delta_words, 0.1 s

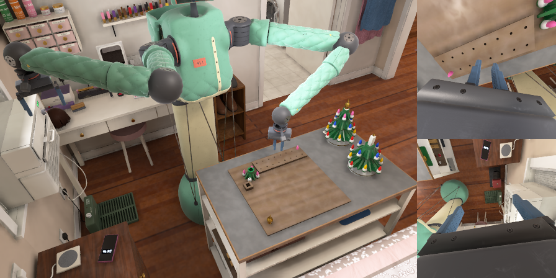R -665 583 931, 0 100 0, -88 0 -47, 110. L 273 1078 1154, 0 100 -1, -97 0 23, 24. Base. Camera 1977, -6 65 76, 100 9 0

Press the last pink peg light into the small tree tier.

R right 0 tipaway 0 L right 52 down 9 away 27 tipaway 0
